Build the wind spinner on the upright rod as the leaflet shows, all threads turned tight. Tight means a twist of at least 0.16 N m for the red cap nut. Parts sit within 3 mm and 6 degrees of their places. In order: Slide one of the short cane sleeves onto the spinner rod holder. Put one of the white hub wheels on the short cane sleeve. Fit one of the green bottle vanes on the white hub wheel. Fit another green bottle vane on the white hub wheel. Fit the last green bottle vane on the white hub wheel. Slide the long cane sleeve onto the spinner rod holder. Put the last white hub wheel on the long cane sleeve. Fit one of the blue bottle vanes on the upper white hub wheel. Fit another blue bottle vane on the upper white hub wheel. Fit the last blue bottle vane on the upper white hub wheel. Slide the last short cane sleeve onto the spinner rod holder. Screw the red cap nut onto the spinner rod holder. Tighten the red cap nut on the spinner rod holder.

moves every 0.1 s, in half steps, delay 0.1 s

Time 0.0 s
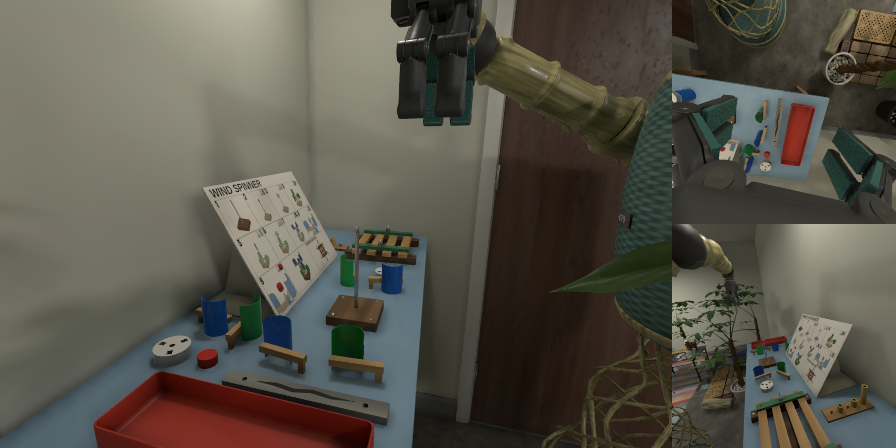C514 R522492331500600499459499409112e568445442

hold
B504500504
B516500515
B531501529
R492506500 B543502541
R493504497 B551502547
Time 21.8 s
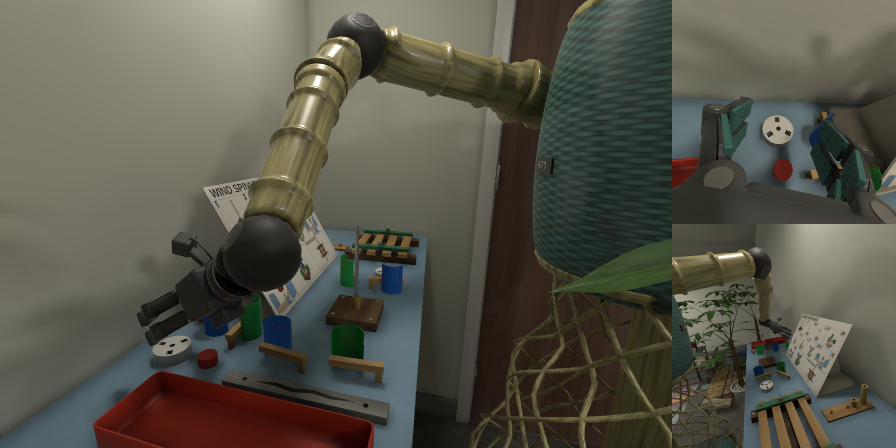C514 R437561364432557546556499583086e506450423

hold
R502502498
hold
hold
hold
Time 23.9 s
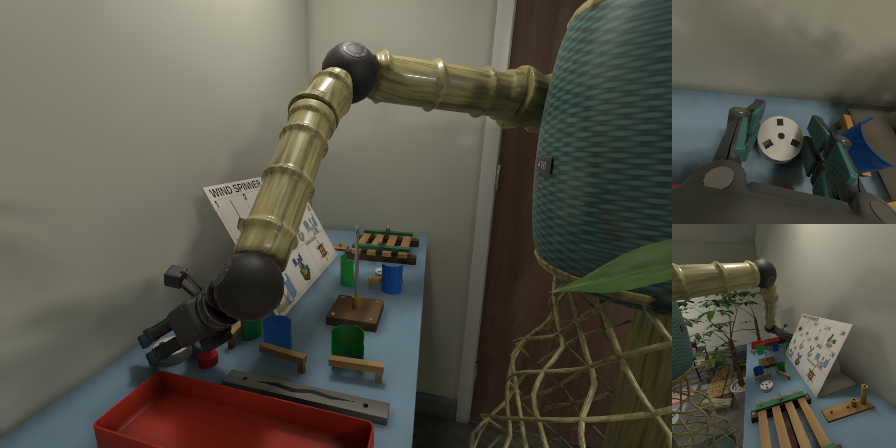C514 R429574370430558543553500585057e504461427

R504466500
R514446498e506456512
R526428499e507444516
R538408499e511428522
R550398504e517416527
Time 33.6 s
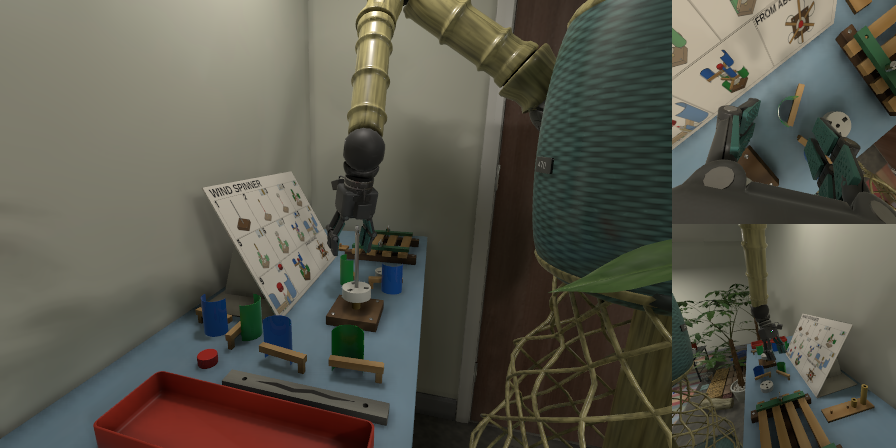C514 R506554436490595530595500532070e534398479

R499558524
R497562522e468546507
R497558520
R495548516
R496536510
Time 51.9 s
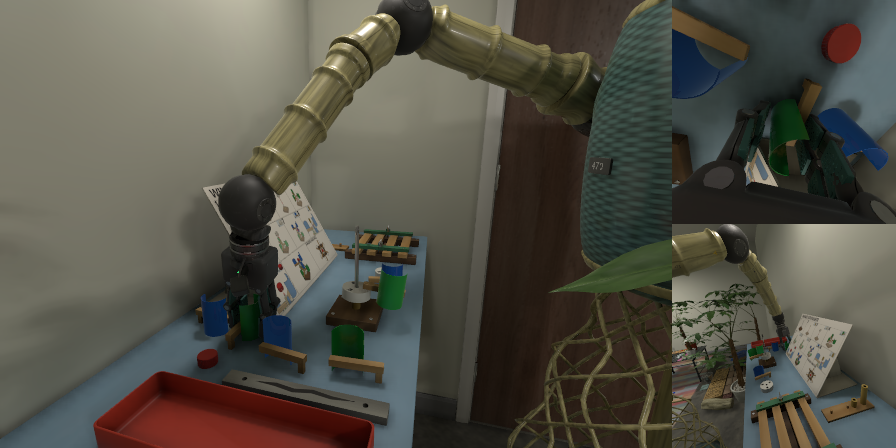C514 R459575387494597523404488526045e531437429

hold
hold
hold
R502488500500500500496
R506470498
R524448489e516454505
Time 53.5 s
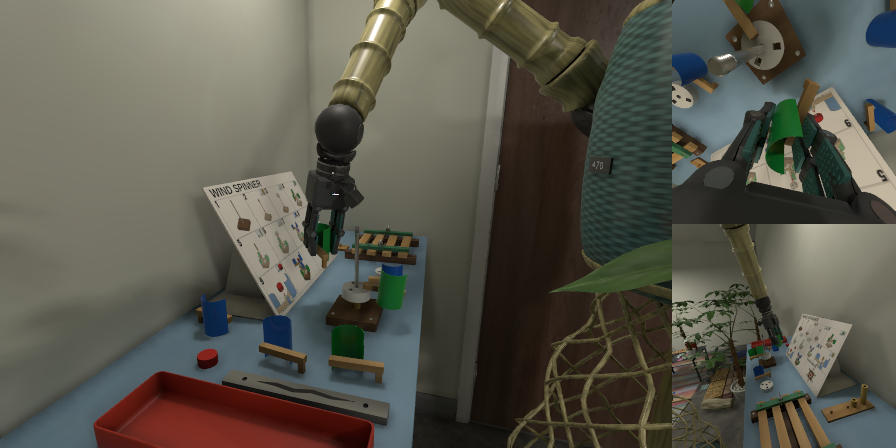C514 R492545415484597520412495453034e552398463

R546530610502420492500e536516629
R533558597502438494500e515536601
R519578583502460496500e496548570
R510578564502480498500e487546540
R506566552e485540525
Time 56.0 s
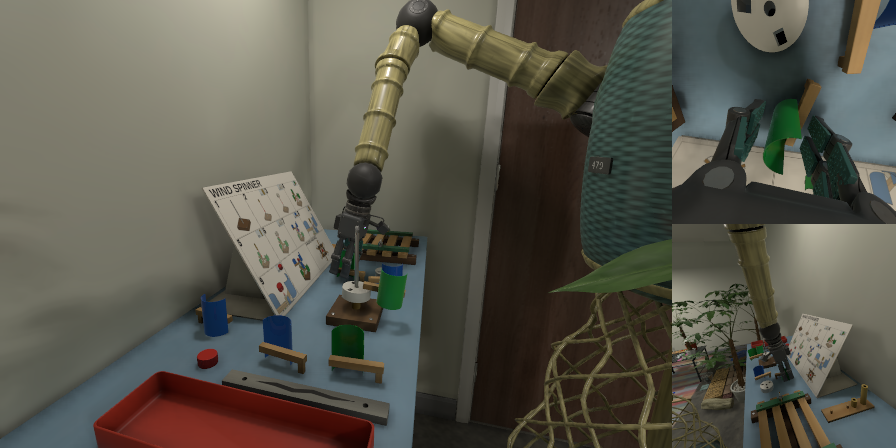C514 R504575452481598509459500409058e553415497

R500496500489500474500e517548577
R500496502485500467500
R500498502481500459500e513578579
R504500500480500449500
R504502500476500443500
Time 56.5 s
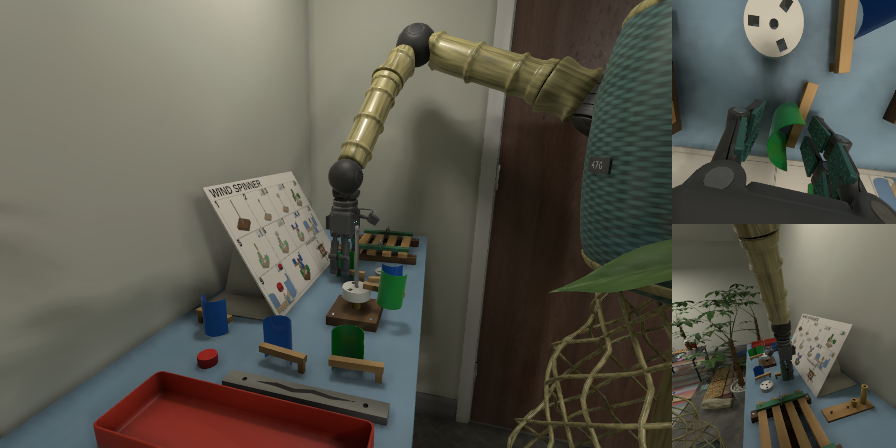C514 R505574452506600498459500409058e556428513

R504504498472500441500
R504504496478500455500
R502502498491500480474
hold
hold
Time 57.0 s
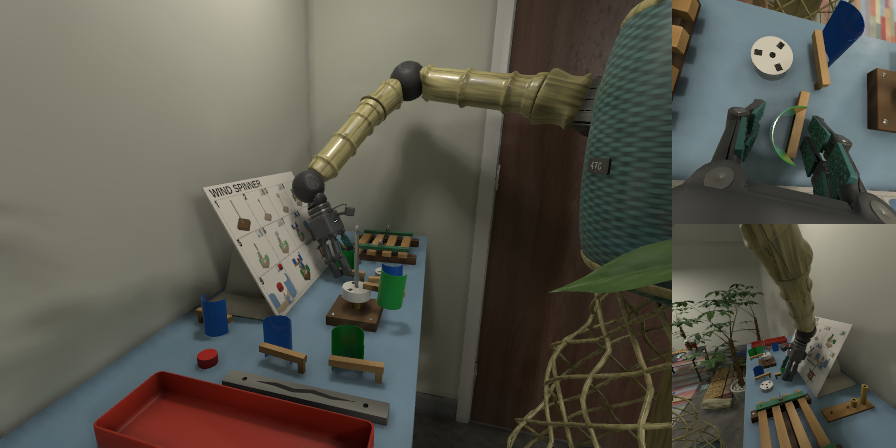C514 R506574452545587479459499409058e554448520

hold
hold
hold
R500500498
R500488498500500500497
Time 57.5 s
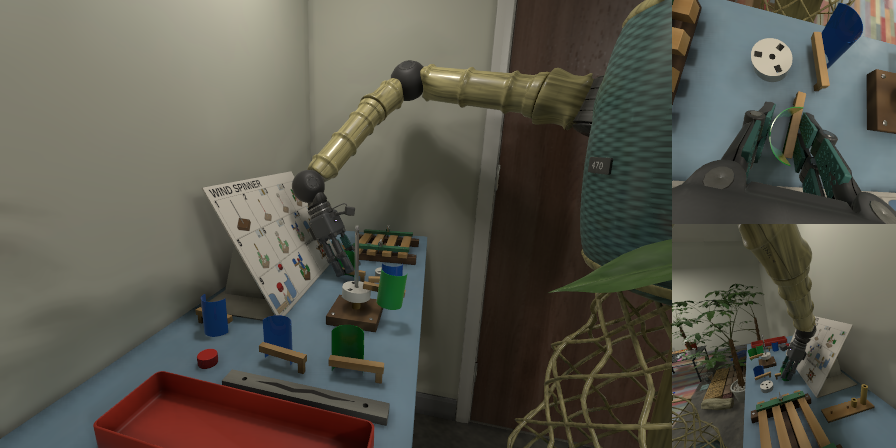C514 R506574452545587479459500409034e554448520

R496474492500500500497
R487464470
R478460441
R465456417e466488447
R457452400500498498500e460490435
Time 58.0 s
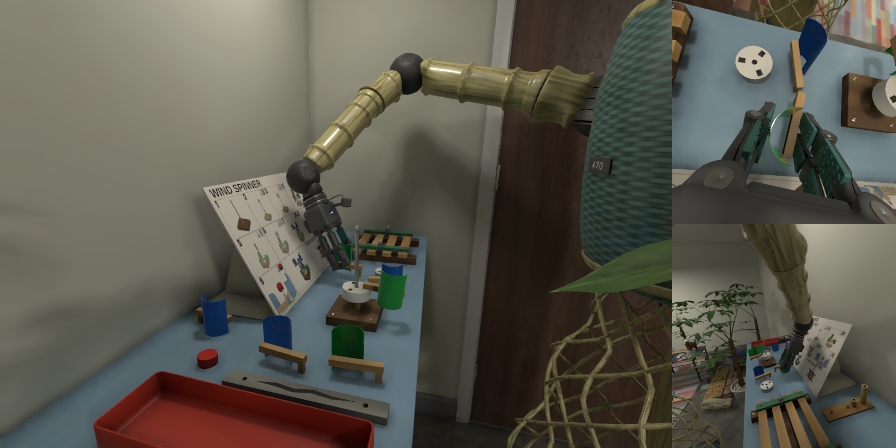C514 R502566443545587479459500409034e552444516

R458454394500484500500e453490416
R460454395500464500500e447494400
R462456393500440500500e442500380
R464462391502422500500e445502364
R472474389502414502500e451506358
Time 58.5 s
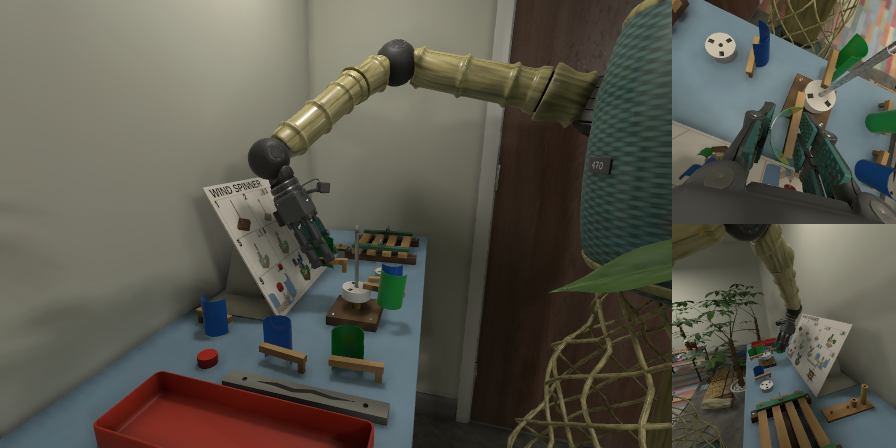C514 R490553415550586496493500400034e538442491

R482486391502412502500e461508361
R497506410502414502500e474508381
R510524430500422502500e483508407
R516526452500444500500e490508438
R513518470500470500500
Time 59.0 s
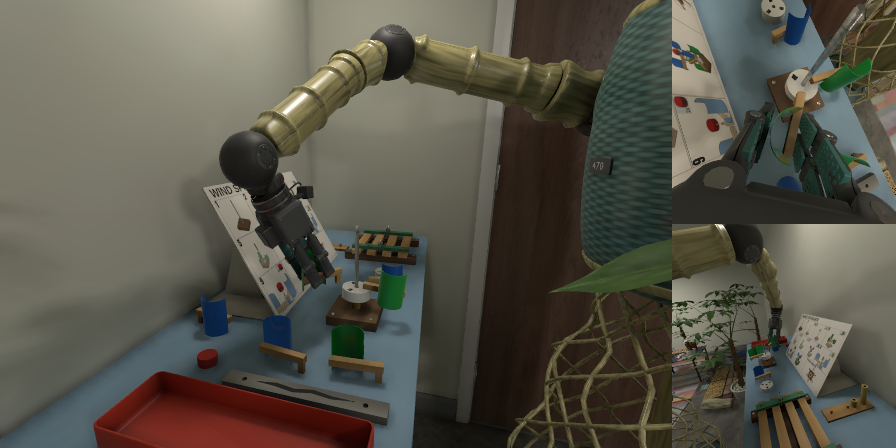C514 R488554390539587532564500423034e529444457

R506510486500488500500
hold
R500500500
hold
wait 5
R510500508498502502500
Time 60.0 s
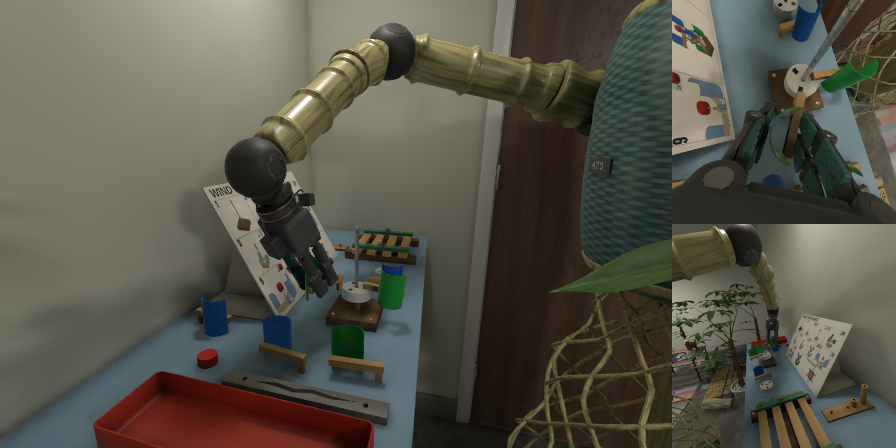C514 R489555388536586535571500429034e528445452

R519500517496502502500
R523498521496502502500
R521498517
R512500510498502500500
R504504502
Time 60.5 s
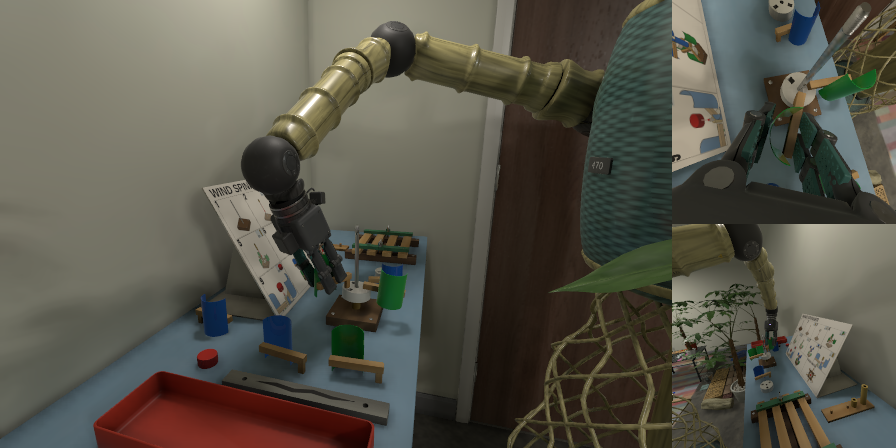C514 R493555392535588533570499428034e530442458

R500506500
R500506500
R502504500
R502504500
Re498508504
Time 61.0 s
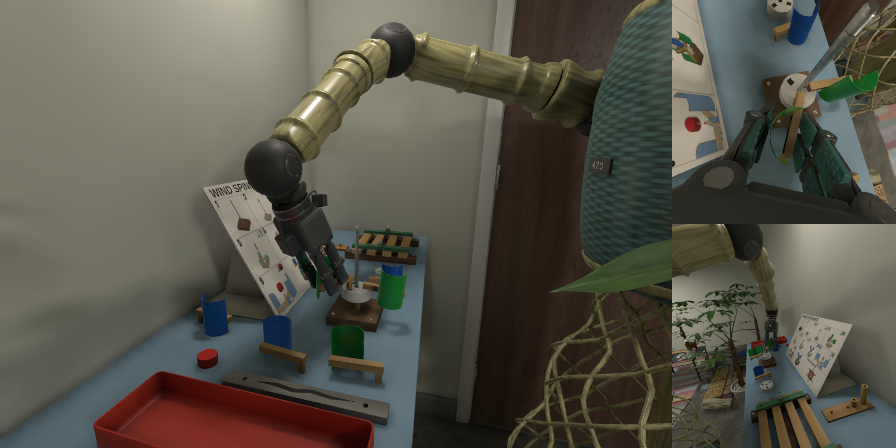C514 R494557392535588532569498428034e530443459

R500504500
R500506500
R500508500
R500512498
R500514500
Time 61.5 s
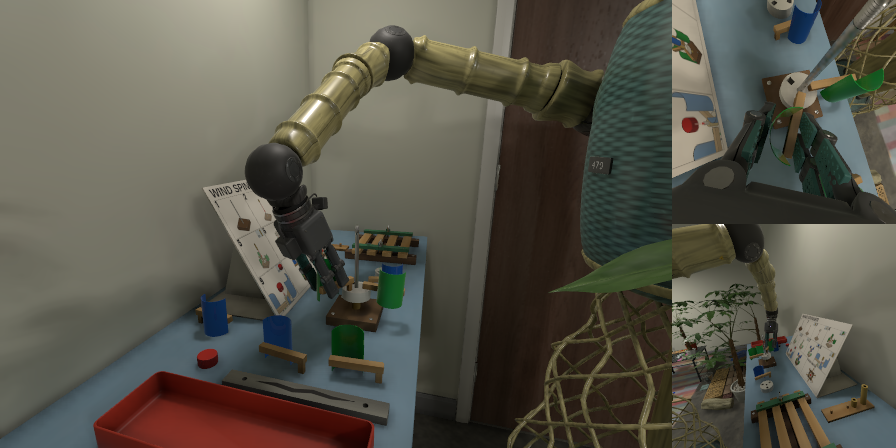C514 R494558392535588532569498428034e529444459

R500512500
R500508500
R500504500
R500502500
hold
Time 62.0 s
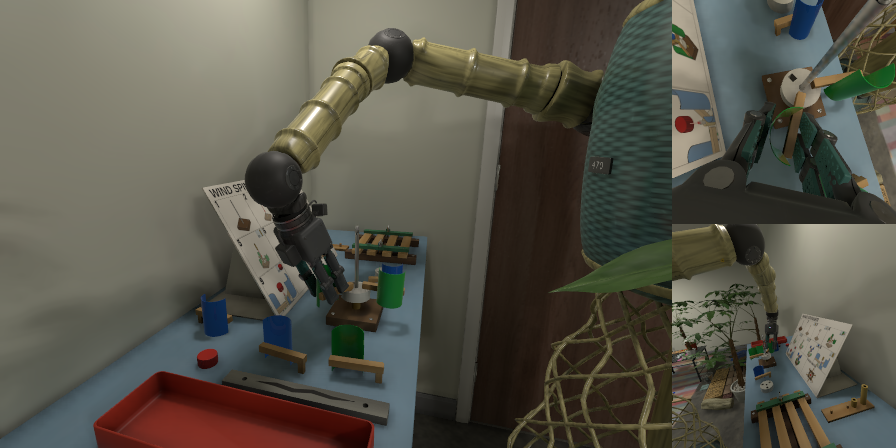C514 R494561392535588532569498428034e529446458

hold
R500498500500500500524
hold
hold
hold
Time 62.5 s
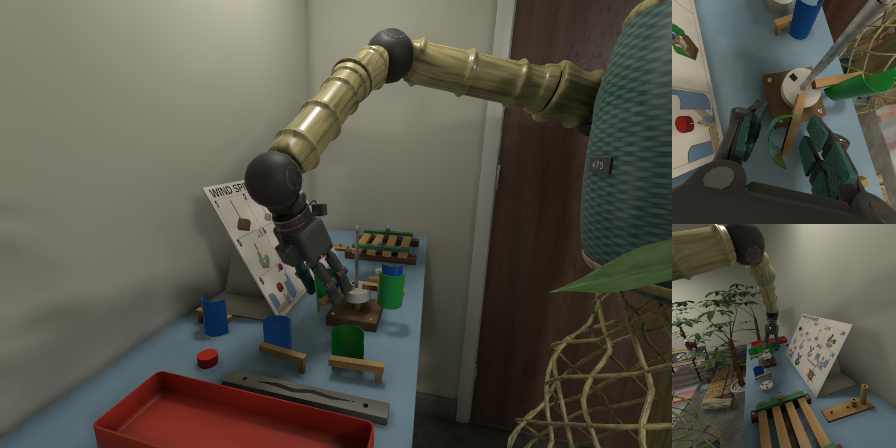C514 R494561392535588532569498428058e529446458

hold
hold
hold
R496488494
R490472490
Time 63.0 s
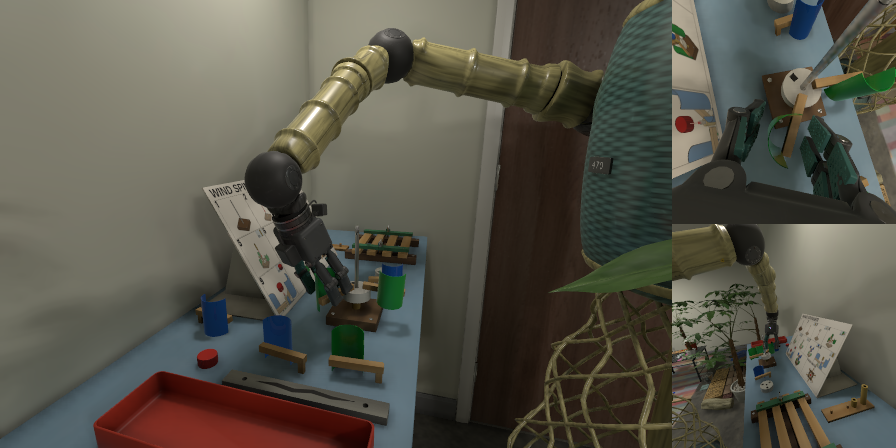C514 R494561392536588532569498428058e529446458

R483452481e502484488
R475436473500502500500e504480486
R473426457500514500500e503478472
R480430439502530498512e501484462
R499474420502554498500e493510460
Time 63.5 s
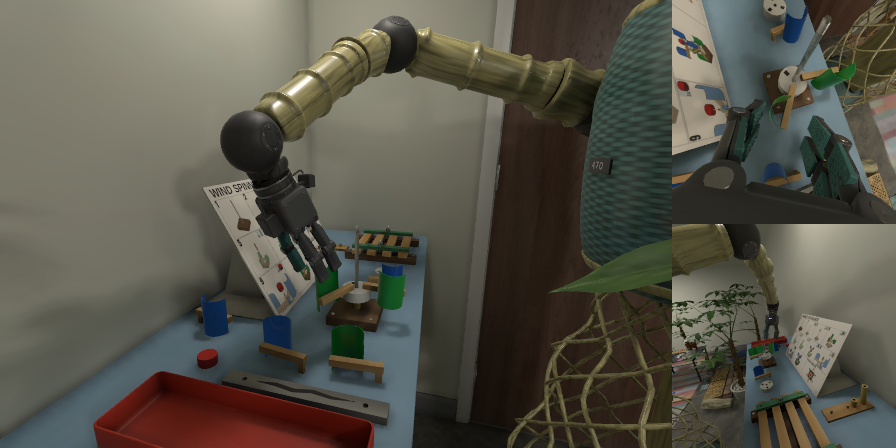C514 R488545384538588529563498423058e530441454

R515522410502578498500e491530472
R523550421500590496500e490538494
R522554443500590498500e493530518
R517542463498576498500
R513530474498558498500
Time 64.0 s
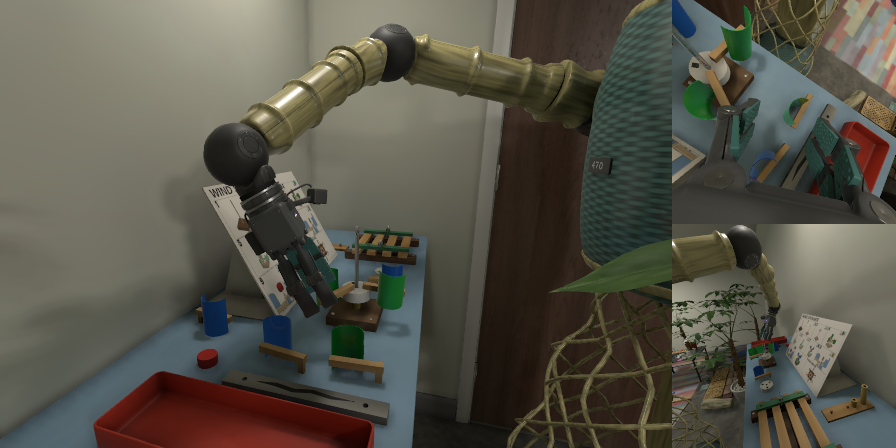C514 R492552364550587499496501400070e528446449

R506516486498534500500
hold
hold
hold
hold
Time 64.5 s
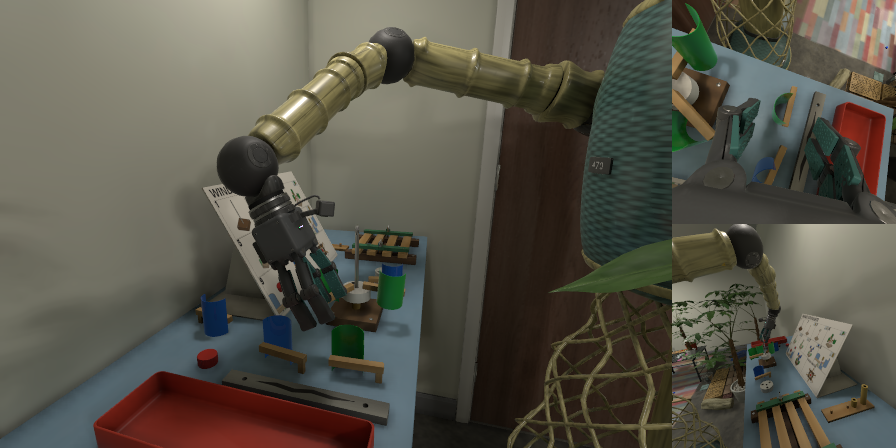C514 R493555362548587488476500403070e528447453

hold
R512520498500498500488
R526542497e496520502
R532554495500498500500e494526498
R534558493e494528496
R530552493e494526496
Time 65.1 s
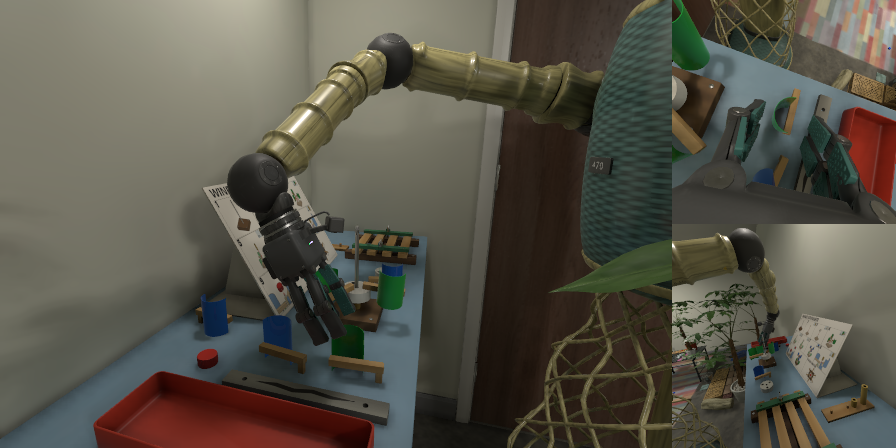C514 R497563361549587488477500403058e527451453

R526542493
R518532495
R514524496
R506512498
hold
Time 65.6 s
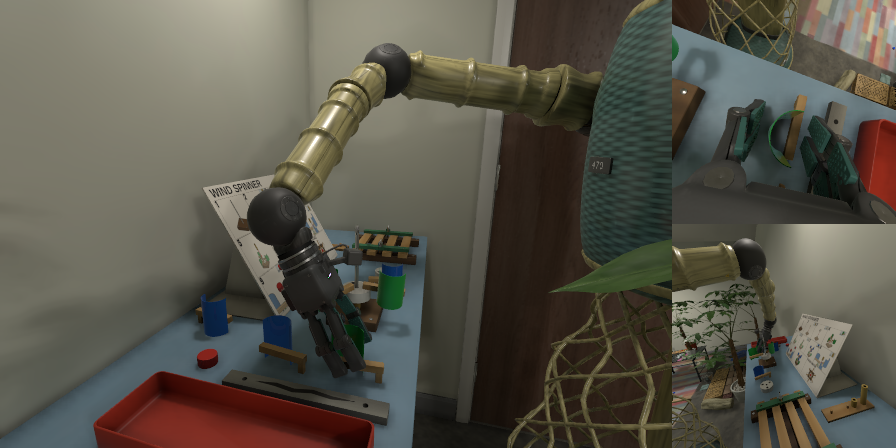C514 R504574360549587489477500403058e526456451

hold
R502498500500500500474
hold
hold
hold
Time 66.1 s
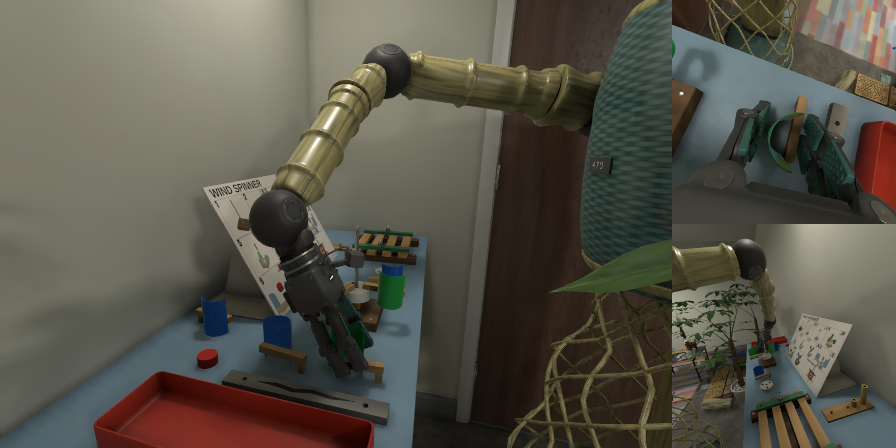C514 R504574360549587489477500403036e526456451

hold
hold
R500486500500500500497
R498470502500500500497
R494448510500506500500e507470522
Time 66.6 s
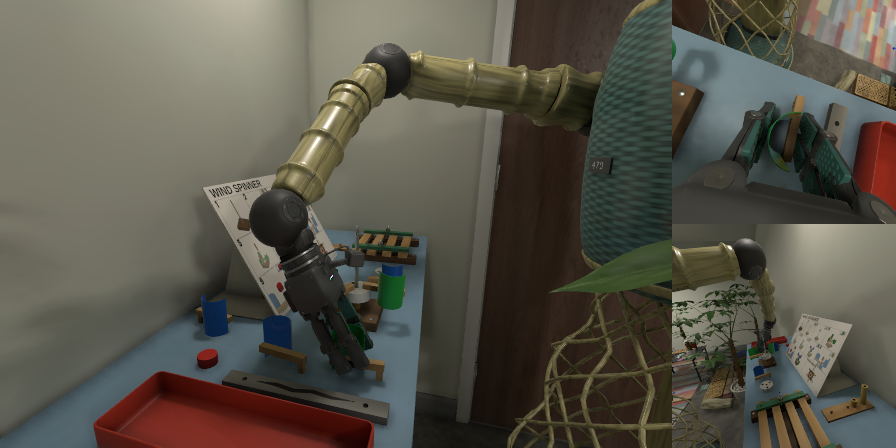C514 R504573360549587488477500403034e526455451

R487432520500518500500e513456538
R479412529500536500500e522436561
R475398539500552498500e531426579
R474402557498562498500
R476416573498566498500
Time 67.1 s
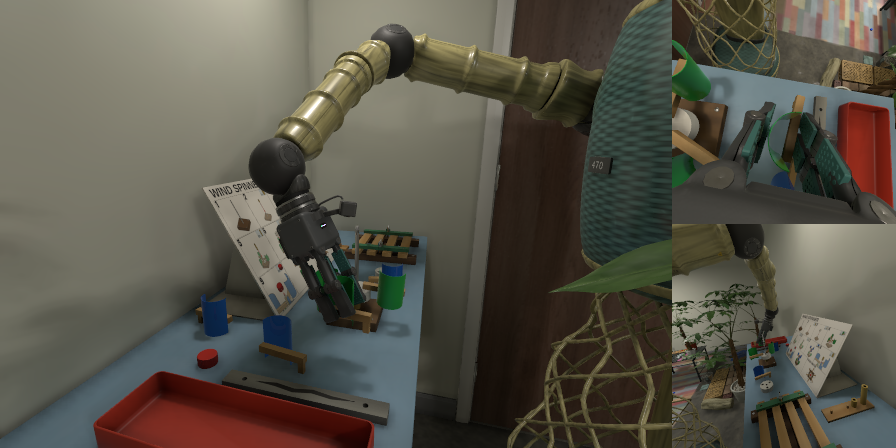C514 R500553366544587477453500412034e531440464

R475434593498566500500
R478458605498564500500e562440606
R484478614500564498500e564454604
R488492618500558498500
R496506618500540500500
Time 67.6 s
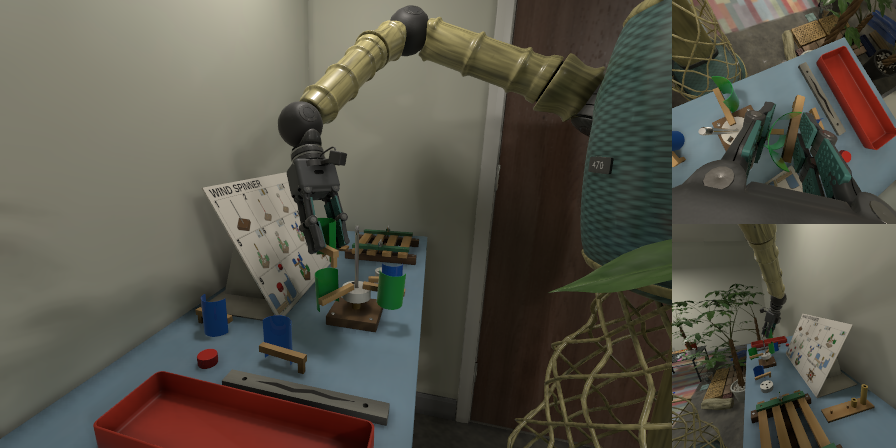C514 R494538391522587455411500455034e547422492

R508520612500520500500e547498578
R525540597500508500500e536516569
R535556579e526522555
R540560553502500500500e515522539
R539552533e509520526
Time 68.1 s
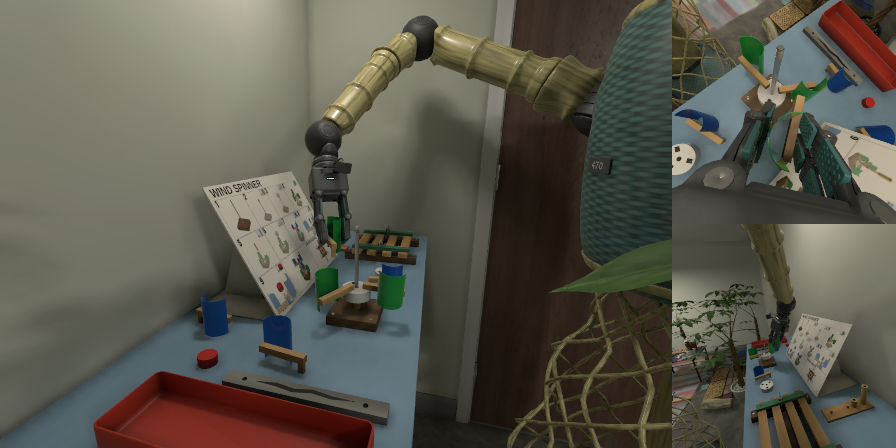C514 R498546419512586451403500475034e559422513

R531540521
R522528515
hold
R502502502
hold
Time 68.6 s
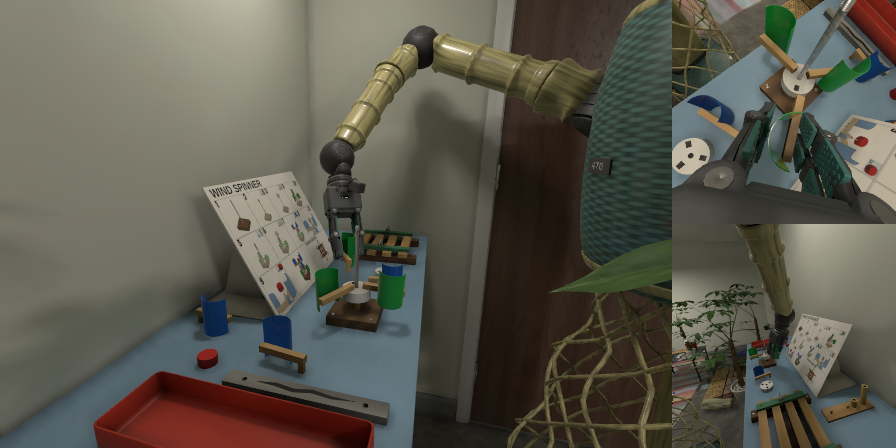C514 R505555425512587451403500475034e561425517

hold
hold
hold
R500500498
hold
hold
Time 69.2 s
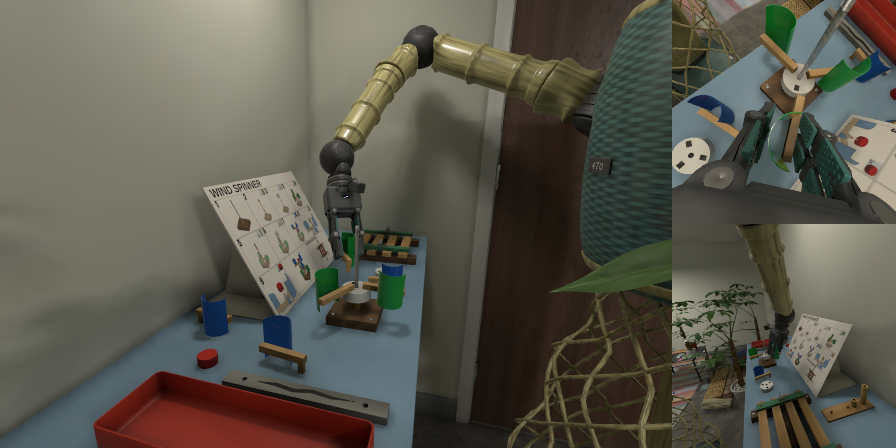C514 R505555425513587452403500475034e561425517

hold
R509500482500502500500
R515500466502504502500
R515500461502504504500
R513500466502504502500
R509506480
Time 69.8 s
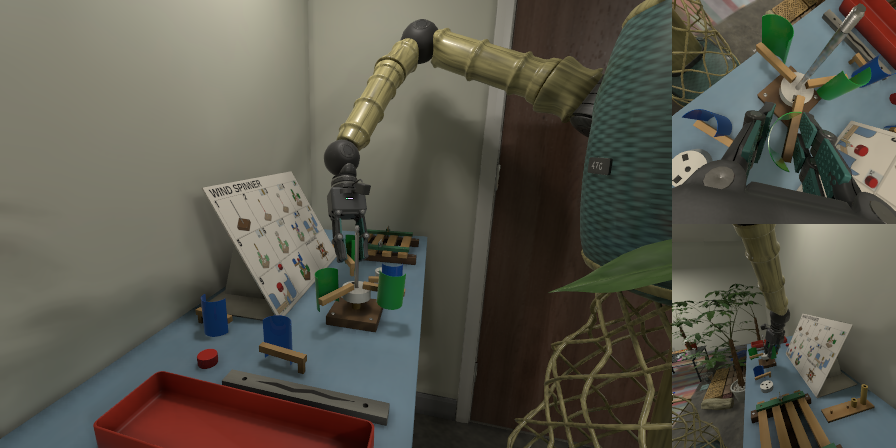C514 R508555420510587452403499477034e559422512

R502510494
R500508500
R500506498
R500506498500500502500
R500504498
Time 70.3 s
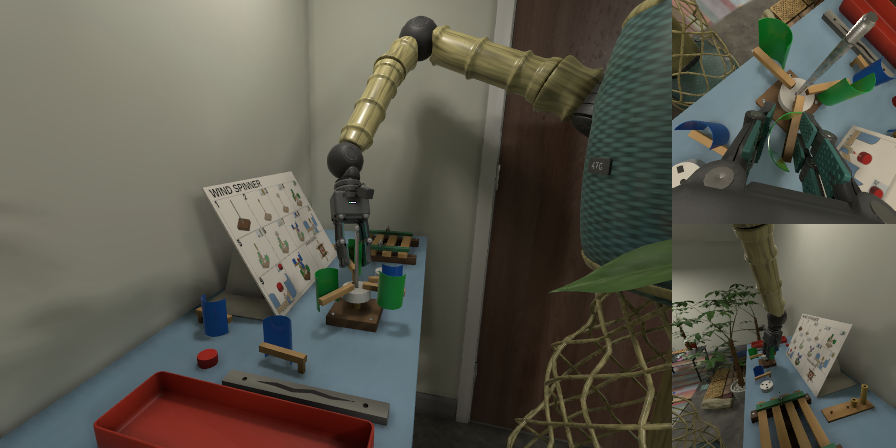C514 R509557417510587453402499478034e557422510

R500504498
R502504498
R502506500
R500510500
R500514500
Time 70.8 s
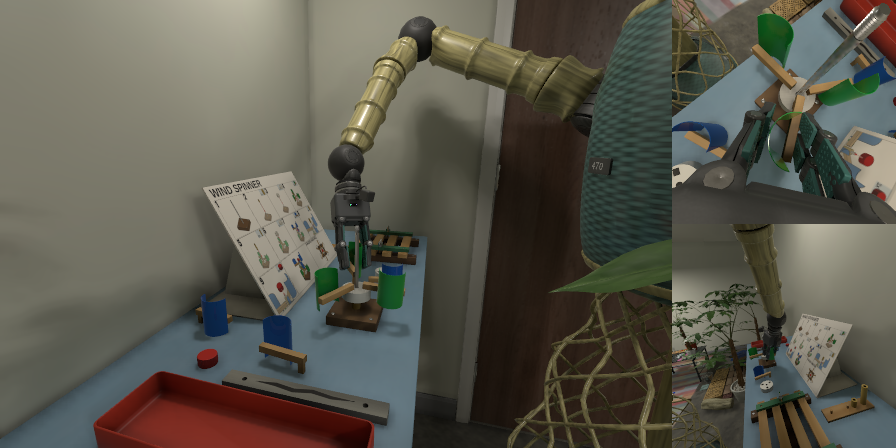C514 R509559417509588453402498478034e557422509

R500516500
R500512500e496516506
R500508498e498512508
Re498506502
R500502498
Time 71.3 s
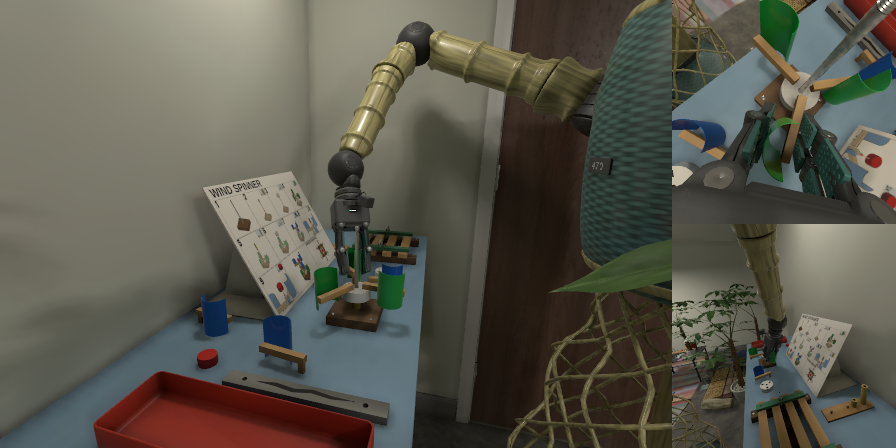C514 R509562417509588453402498478034e556425510

hold
hold
R502490498504500500500
R502480498510500500500
R500474498514500500500
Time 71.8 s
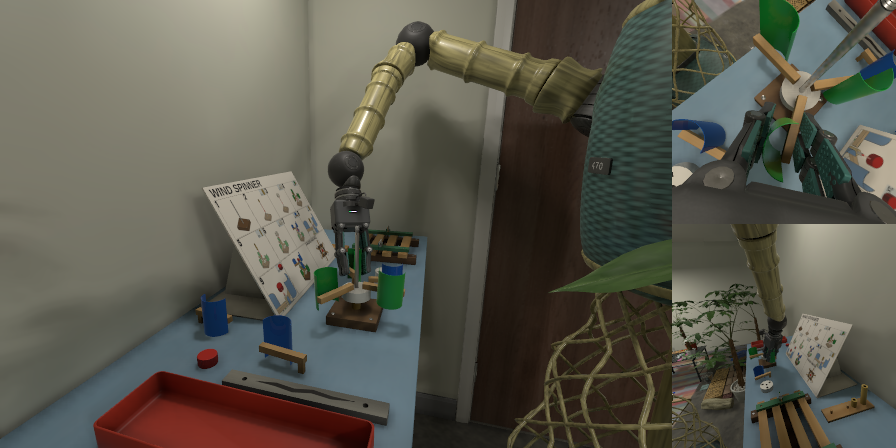C514 R509562417509588454402498478034e556424509

R500474502514500500500
R498478512514500500500
R493486522514500500500
R491494524514500500500
R493498522514500500500
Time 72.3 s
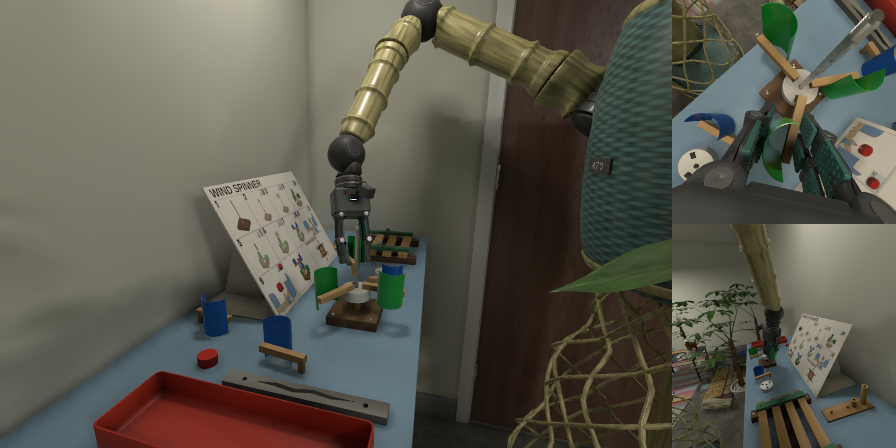C514 R508556420508593465402501478034e556411498

R496500512510500500500
hold
hold
hold
hold
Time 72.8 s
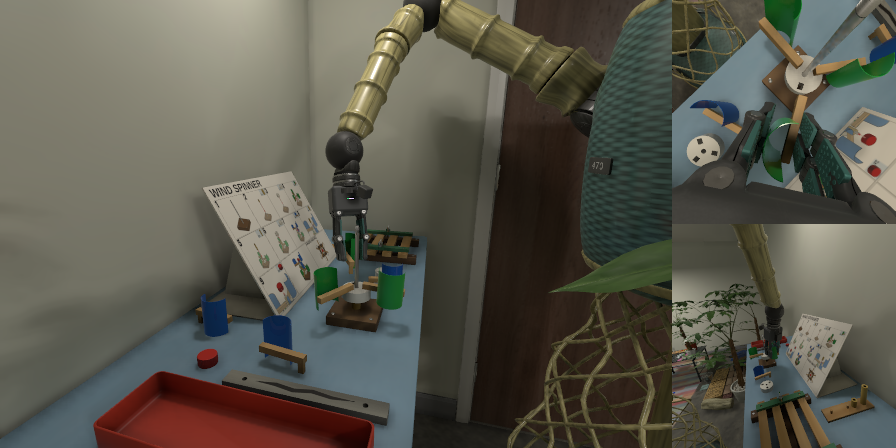C514 R507556423508596472402502478034e556407492

hold
hold
hold
hold
R504500486498502500500
R509500474498506498500
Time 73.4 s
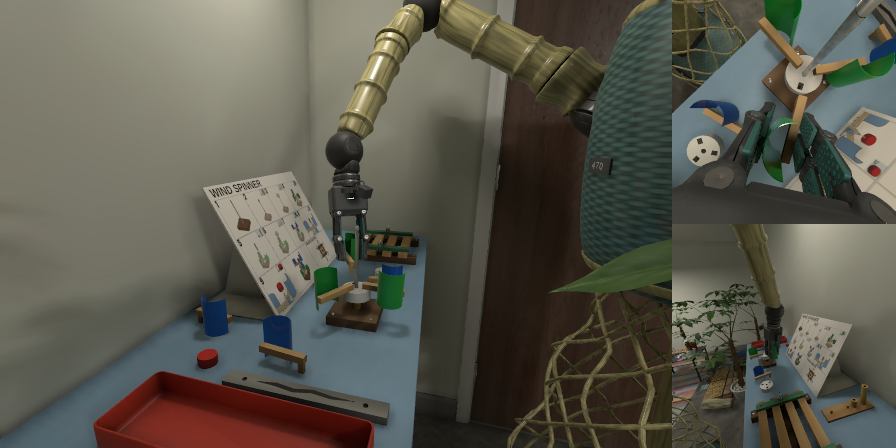C514 R507556423508596472402502478034e556407492

R511502470498506498500
R509504474498506500500
R507508484
R502510494
R500510498
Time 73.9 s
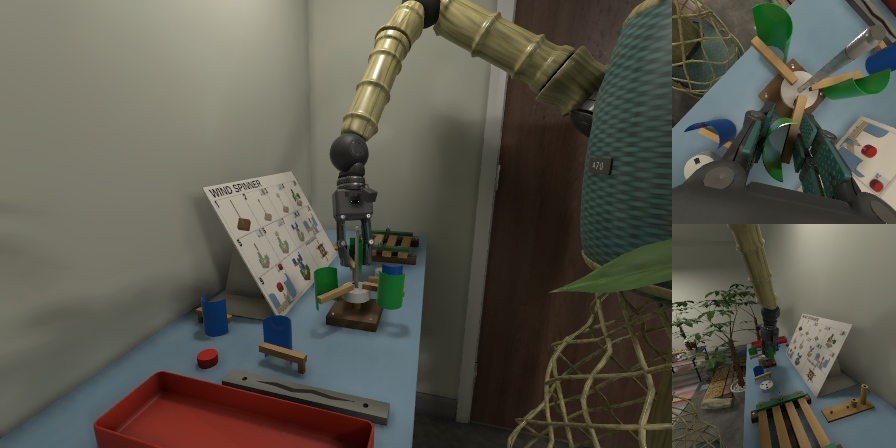C514 R509557417507595470402502483034e555407488

R500508500
R502506500
R502504498
R500504496
R500504496
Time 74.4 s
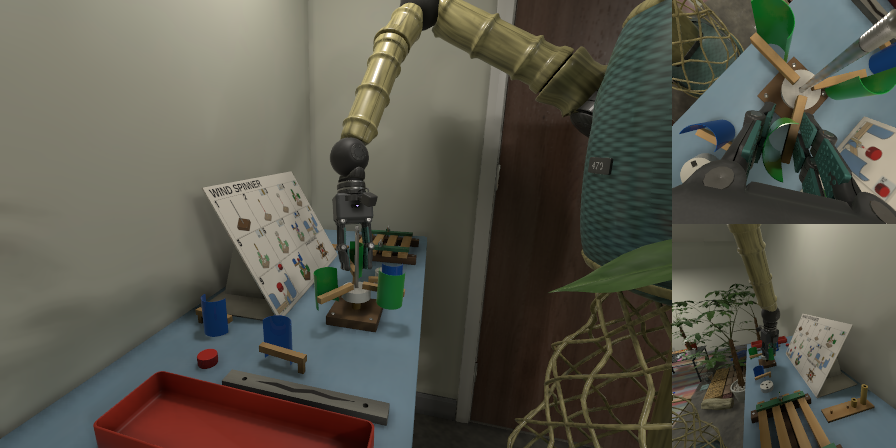C514 R509559416507595470402502483034e553408487

R500506498
R500508500500498498500
R496512502500490498500e492522514
R492514502500484500500e489526516
R494512500e492516506
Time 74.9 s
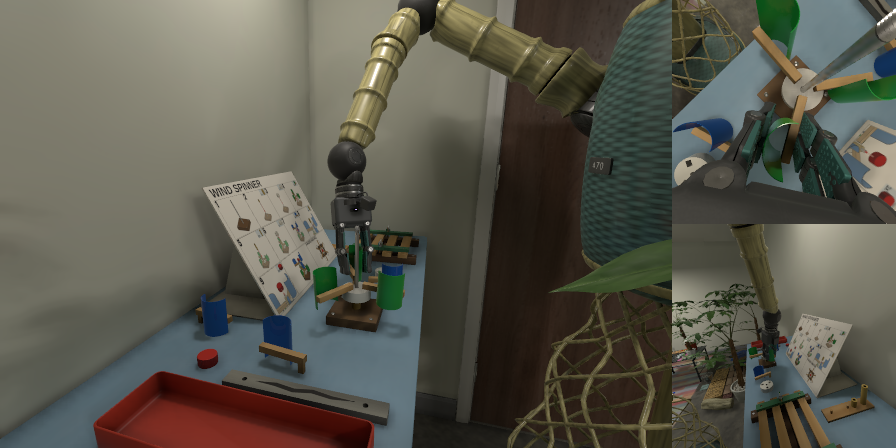C514 R509561416510595470403503478034e552411488

R500508498500502500500e496504498
hold
R502500500
hold
hold
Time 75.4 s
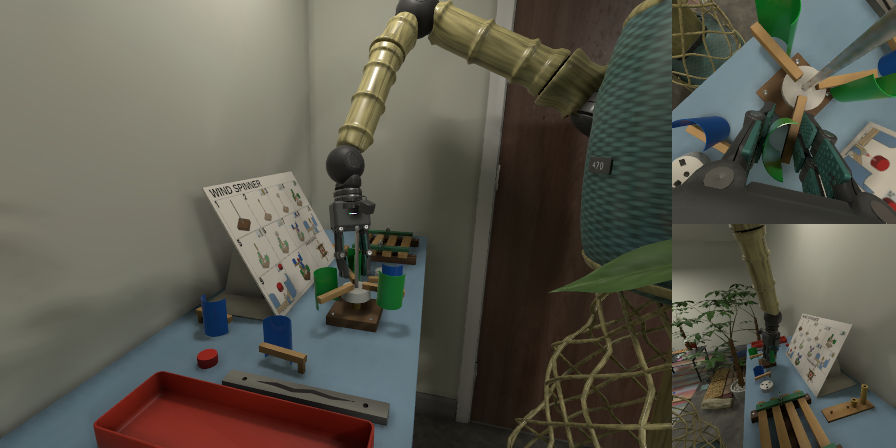C514 R508563416510595470403503477034e551413488

hold
R500500498500500500524
hold
R500500500
hold
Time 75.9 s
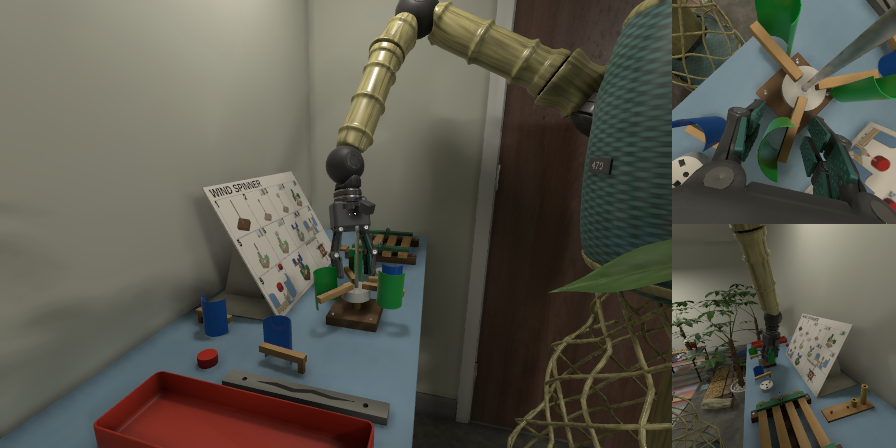C514 R508563416510595470403503477058e551413488

hold
hold
R492500498
R486500496
R488500496
hold
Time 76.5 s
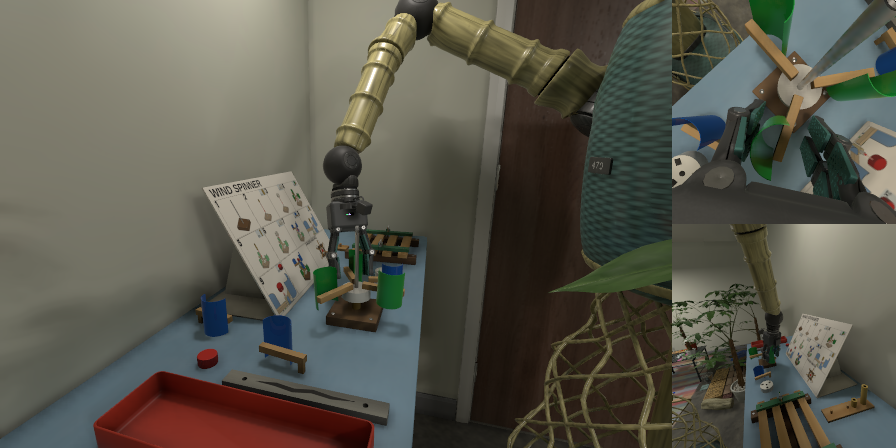C514 R507563416510595470403503477058e550413488

R498498500
R498498500
R496500498
R496500498
R496500498
